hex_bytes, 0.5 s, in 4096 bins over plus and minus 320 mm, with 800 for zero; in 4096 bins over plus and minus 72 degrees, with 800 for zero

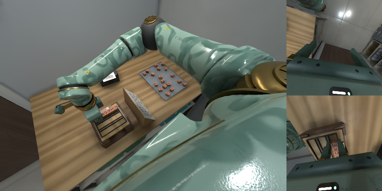R -201 464 199, 0 100 0, -58 0 82, 21. L -520 211 -171, 0 100 0, -76 0 -65, 110. Base. Head -40 56. Camera 558, 0 83 56, 100 0 0

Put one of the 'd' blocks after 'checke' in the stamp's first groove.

8008037E8803806801ACB800800800800800800000800800800800800
